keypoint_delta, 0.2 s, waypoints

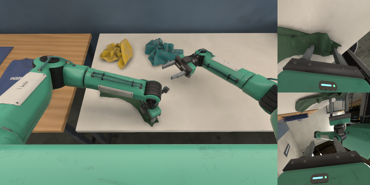R 148 501 439, -88 -1 -47, 47 0 -88, 66. L 52 642 276, 0 100 0, 48 0 -88, 67. Base. Head 0 57. Camera 664, 0 84 54, 100 0 0

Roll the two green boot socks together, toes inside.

R500500500 L500509499
